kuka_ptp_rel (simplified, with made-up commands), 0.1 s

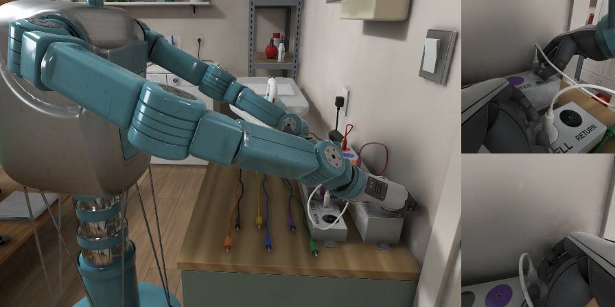R joints 81 33 -98 61 -138 18 -70, 725 -198 69, 34 62 -70, 88 -48 1, 9, tips 18 30 106, 18 64 108, 7 43 73. L joints 71 -7 -82 34 94 -23 22, 619 -144 35, -15 -66 -74, -97 23 -1, 8, tips 17 -31 106, 18 -63 108, 6 -44 74. Torso joints 301. Base. Camera 445 -842 436, -7 93 -37, 100 7 0

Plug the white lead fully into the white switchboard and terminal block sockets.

R: PTP_REL {A1 0.14, A2 0.13, A3 0.09, A4 0.39, A5 -0.06, A6 0.31, A7 0.07}
R: GRIP(7.5)
L: PTP_REL {A1 0.31, A2 0.19, A3 -0.54, A4 0.69, A5 -0.58, A6 0.09, A7 1.35}
L: GRIP(7.6)
